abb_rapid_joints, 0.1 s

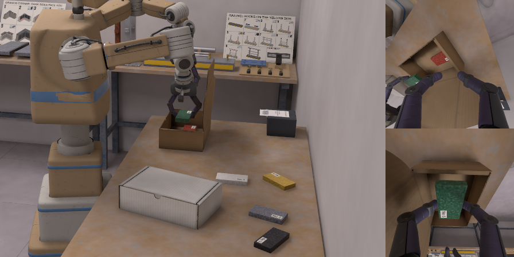R joints 104 1 -102 91 -60 5 20, 392 34 120, 10 32 -94, -95 30 0, 43, tips 0 -30 145, 0 30 146. L joints 113 47 -112 96 -59 25 8, 444 245 158, 7 -41 -91, 74 63 -23, 30, tips 0 24 146, 0 -23 147. Torso joints 446. Base. Camera 95 -1942 786, 15 93 -34, 99 -15 3
T_ROB_R: MoveAbsJ [103.8,1.4,-101.5,91.1,-59.7,5.2,19.7], vmax, fine, tool0;
T_ROB_R: g_MoveTo 42.7;
T_ROB_R: Set_thumb [0.0,-29.5,145.1];
T_ROB_R: Set_index [0.0,29.8,146.0];
T_ROB_L: MoveAbsJ [113.2,46.6,-112.2,96.4,-58.8,25.3,8.4], vmax, fine, tool0;
T_ROB_L: g_MoveTo 29.8;
T_ROB_L: Set_thumb [0.0,23.6,145.7];
T_ROB_L: Set_index [0.0,-22.8,146.5];
Set_torso [445.8];
Set_base [0.0,0.0,0.0];

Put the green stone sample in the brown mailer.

T_ROB_R: MoveAbsJ [99.6,-1.7,-104.2,85.6,-56.7,2.9,16.3], vmax, fine, tool0;
T_ROB_R: g_MoveTo 28.1;
T_ROB_R: Set_thumb [0.0,5.9,129.4];
T_ROB_R: Set_index [0.0,-19.4,120.0];
T_ROB_L: MoveAbsJ [113.2,46.5,-112.1,96.4,-58.8,25.3,8.5], vmax, fine, tool0;
T_ROB_L: g_MoveTo 30.3;
T_ROB_L: Set_thumb [0.0,23.8,145.7];
T_ROB_L: Set_index [0.0,-23.2,146.6];
Set_base [0.1,-0.1,0.0];
